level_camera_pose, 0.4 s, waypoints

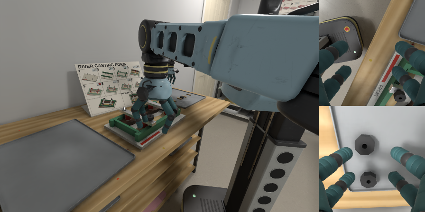R 101 307 1264, -1 100 -2, -69 -2 -72, 45, tips 18 -31 131, 19 30 131, -19 30 131, -19 -31 131. L -7 204 354, 0 100 0, -95 0 32, 56, tips 19 36 131, 19 -36 131, -19 -36 131, -19 36 131. Base. Camera 376, 1 39 92, 100 -4 0
R525577566499600498431498428045t500500500i500500500m500500500r500500500 L498551338500600500405500532056t500500500i500500500m500500500r500500500 B500500500

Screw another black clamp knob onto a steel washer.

R526587569500600500434500425045
